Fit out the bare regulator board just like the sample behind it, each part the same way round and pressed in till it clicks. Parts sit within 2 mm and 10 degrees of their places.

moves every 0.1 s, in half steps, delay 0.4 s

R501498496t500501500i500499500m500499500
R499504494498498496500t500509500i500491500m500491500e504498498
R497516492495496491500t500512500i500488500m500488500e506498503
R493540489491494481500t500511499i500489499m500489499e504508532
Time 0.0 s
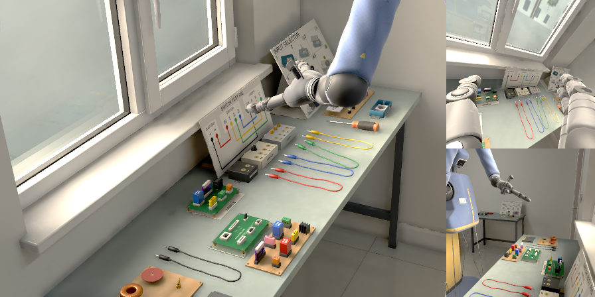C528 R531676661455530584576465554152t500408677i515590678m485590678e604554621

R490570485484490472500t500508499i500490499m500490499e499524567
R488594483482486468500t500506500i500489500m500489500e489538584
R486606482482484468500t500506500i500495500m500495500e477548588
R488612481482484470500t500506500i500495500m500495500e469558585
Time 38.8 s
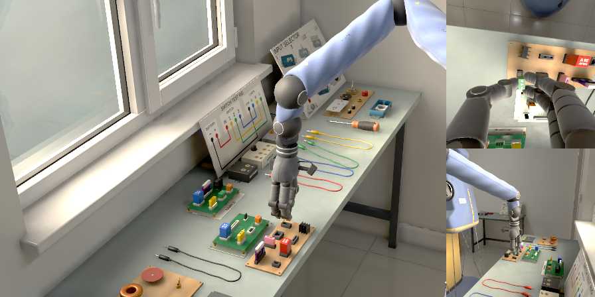C528 R533764653496600493461493408007t500486676i515515678m485515678e621636711

R445494477504400499500e428476455
R445500477502400500500e429480453
R445508477500400500500e429484451
R451520480500414500500e439514466
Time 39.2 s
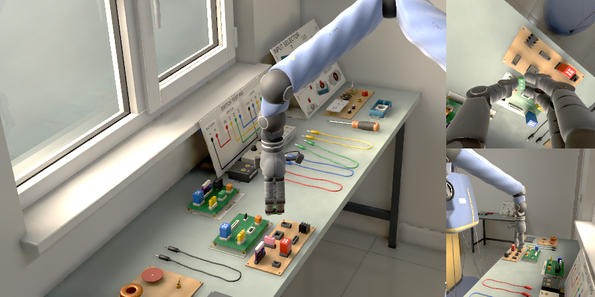C528 R522759649500600495522495403007t500486676i515515678m485515678e608629703

R466528484500438500500e454542486
R483530492500466500500
R496520497
R501510496
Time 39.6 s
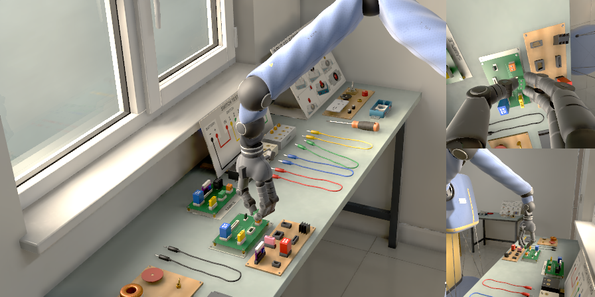C528 R511761645504600497579495439007t500486676i515515678m485515678e594626693

hold
hold
hold
hold
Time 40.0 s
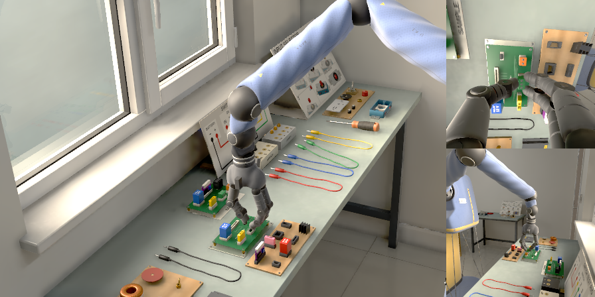C528 R509767644504600497587495451007t500486676i515515678m485515678e590631693

R499496496
R497496494500502498500
R497498494t500527485i500477489m500477489
R499502496
R502504498
R502504498
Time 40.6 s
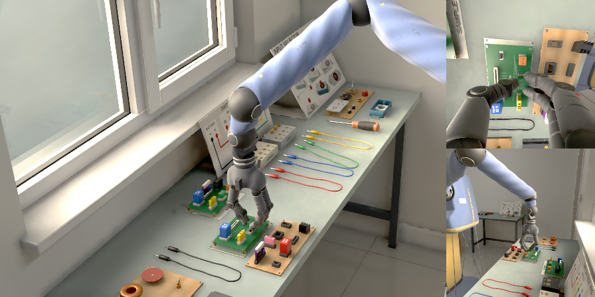C528 R509767644504600497587495451007t500486676i515515678m485515678e590631693

R502504498
R500506498
R500508498t500522489i500478490m500488495
R500508498t500517492i500481492m500492497
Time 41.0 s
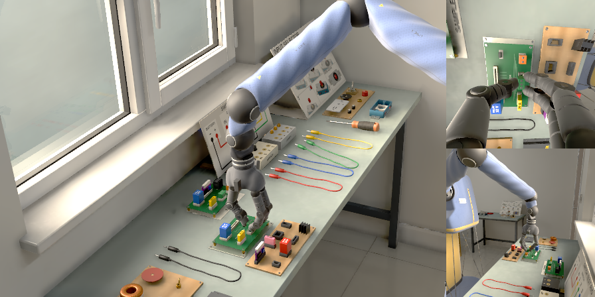C528 R508768644505600497587494450007t500486676i515515677m485515677e589632693

R500512500t500520491i500479491m500490496
R502516500t500522489i500477490m500487495
Rt500525486i500478491m500485493
hold
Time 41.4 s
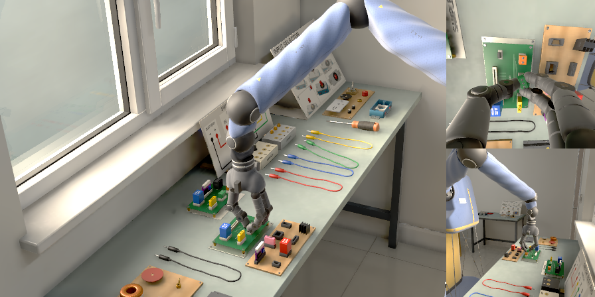C528 R508769644505600497587494450000t500489674i515515677m485509675e589632692

hold
R502510500
R502506498
R502502498
